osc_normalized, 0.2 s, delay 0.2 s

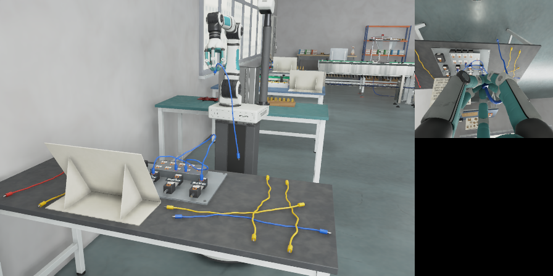R 479 75 1330, 24 14 -96, 65 71 27, 11, tips 0 -10 144, 11 -4 146, 10 11 145, -10 11 145, -11 -4 146. Base. Camera 2144 796 1499, -87 -40 -29, -42 91 1

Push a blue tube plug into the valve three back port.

[-0.014, -0.026, -0.037, 0.027, 0.006, 0.076, 0.84, 0.000, 0.000, 0.000, 0.000, 0.000, 0.000, 0.000, 0.000, 0.000, 0.000, 0.000, 0.000, 0.000, 0.000, 0.000, 0.000, 0.000, 0.000]
